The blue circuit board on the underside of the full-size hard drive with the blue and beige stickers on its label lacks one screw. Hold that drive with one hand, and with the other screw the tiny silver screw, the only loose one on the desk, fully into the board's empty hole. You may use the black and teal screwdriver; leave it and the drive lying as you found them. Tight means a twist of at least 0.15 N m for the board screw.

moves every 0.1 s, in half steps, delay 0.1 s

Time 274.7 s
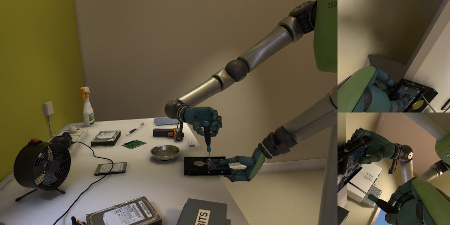C514 R527558420498508400600498498013t514530626i521558625m504558623r488566622l473570609e570519502 L540592425404506529500402518010t516470626i522443624m504446621r488447620l472438609e605510360

R500500500502502505500
R506502496502502505500e499500528
R509502495504502506500
R508502497506504507500
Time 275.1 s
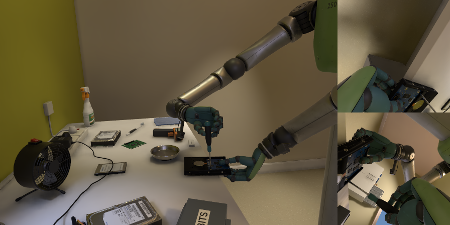C514 R528558420496510401600501496013t514530626i521559625m504558623r488566622l473570609e569517506 L540592425404506529500402518010t516470626i522443624m504446621r488447620l472438609e605510360

R508502497506504507500
R508504497504504506500
R505506498501508503500 Li499509496
R504508500499516502500
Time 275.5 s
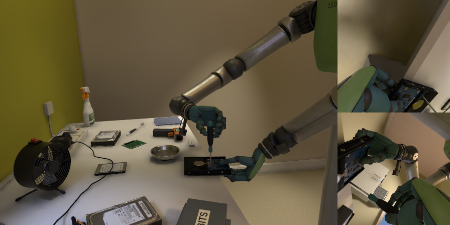C514 R530558419492513401600506493013t514530626i521559625m504558623r488566622l473570609e570518512 L540592425404506529500402518010t516470626i522443624m504446621r488447620l472438609e605510360

R506508502500528500500 Lm500505498
R508508501502538501500
R508508501502544501500
R509506499500546500500
